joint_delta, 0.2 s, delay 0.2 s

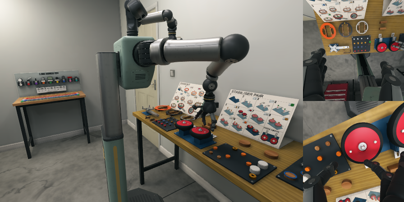R joints 93 58 -114 125 -70 -11 73, 402 -268 121, 2 2 -100, 15 99 2, 62, tips 0 -47 145, 23 102 129, 0 33 147, -23 103 129. L joints -19 146 51 110 -82 54 -120, 431 224 529, 0 0 -100, 0 -100 0, 126, tips 0 76 145, 23 -74 147, 0 -74 147, -23 -74 147. Torso joints 869. Base. Camera -208 -980 495, 34 91 -24, 93 -36 -3

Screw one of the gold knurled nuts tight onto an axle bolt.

R504517498477509514289480t500515500i500500500m500493500r500499500 B500500500
